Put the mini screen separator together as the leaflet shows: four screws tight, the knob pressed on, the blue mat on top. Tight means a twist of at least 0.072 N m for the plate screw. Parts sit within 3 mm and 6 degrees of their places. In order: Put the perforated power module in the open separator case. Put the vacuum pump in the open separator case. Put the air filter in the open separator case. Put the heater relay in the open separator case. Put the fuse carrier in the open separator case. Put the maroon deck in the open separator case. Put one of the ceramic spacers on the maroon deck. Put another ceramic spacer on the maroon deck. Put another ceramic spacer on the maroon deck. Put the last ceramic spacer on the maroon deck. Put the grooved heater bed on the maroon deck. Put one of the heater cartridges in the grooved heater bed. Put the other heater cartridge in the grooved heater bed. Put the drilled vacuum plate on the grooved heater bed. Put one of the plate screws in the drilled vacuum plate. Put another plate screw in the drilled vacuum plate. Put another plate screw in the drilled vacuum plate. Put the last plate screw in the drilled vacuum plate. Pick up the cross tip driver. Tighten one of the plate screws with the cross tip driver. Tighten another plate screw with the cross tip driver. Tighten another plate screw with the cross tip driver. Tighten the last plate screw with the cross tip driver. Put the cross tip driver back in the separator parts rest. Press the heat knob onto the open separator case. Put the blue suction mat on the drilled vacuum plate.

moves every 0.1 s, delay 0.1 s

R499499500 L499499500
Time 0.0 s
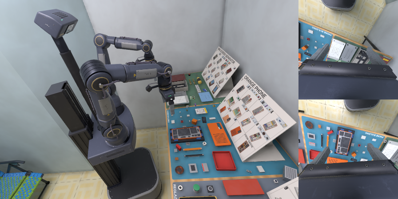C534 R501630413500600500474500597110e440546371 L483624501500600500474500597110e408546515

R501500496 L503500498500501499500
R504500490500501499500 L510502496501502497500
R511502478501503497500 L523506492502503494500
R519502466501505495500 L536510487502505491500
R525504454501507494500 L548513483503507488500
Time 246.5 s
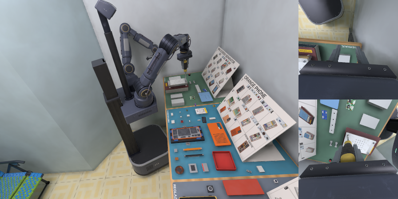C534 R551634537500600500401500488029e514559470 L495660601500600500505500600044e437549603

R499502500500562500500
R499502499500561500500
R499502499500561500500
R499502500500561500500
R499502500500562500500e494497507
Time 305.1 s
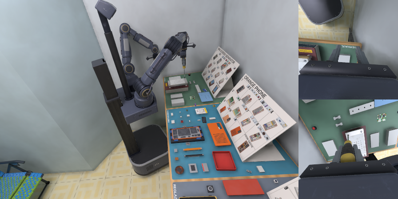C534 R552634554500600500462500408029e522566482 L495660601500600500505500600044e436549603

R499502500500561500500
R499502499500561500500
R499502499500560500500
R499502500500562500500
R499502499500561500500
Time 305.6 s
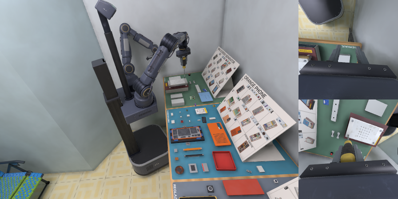C534 R552634554500600500401500487029e516561486 L495660601500600500505500600044e437549603

R499502499500562500500e493496506
R499502499500561500500
R499502499500563500500
R499502499500561500500
R499502499500562500500
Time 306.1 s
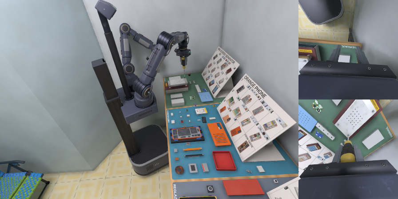C534 R552634554500600500442500581029e512558489 L495660601500600500505500600044e436549603

R500502499500562500500
R499502499500561500500
R499502499500561500500
R499502499500561500500
R499502499501561500500
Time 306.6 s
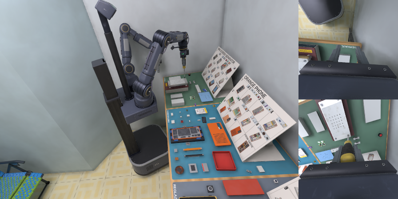C534 R552634554500600500544500590029e506556494 L495660601500600500505500600044e436549603

R499502499501561500500
R499502499500562500500
R499502499500562500500
R499502499500558500500
R499502499500537500500e496499504
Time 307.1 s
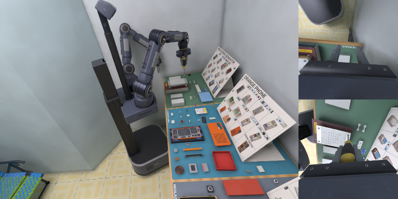C534 R552634554500600500599500515029e501554498 L495660601500600500505500600044e436549603

R499502499500515500500
R499502499
hold
R499501499
R499498499
R499495499501497500500
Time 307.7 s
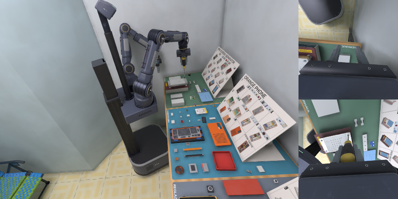C534 R552634554500600500599500483029e500554499 L495660601500600500505500600044e437549603

R499494499501477500500
R499496499500455500500
R500499499500443500500
R500499499500440500500
R499499499500440500500
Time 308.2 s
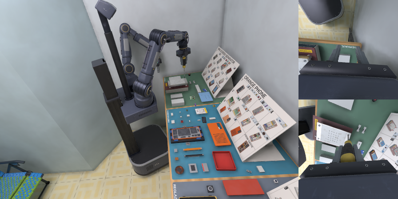C534 R552633554500600500584500554029e504555495 L495660601500600500505500600044e436549603

R499499500500440500500
R499499500500441500500
R499499499500439500500
R499499499500439500500
R499499499500441500500
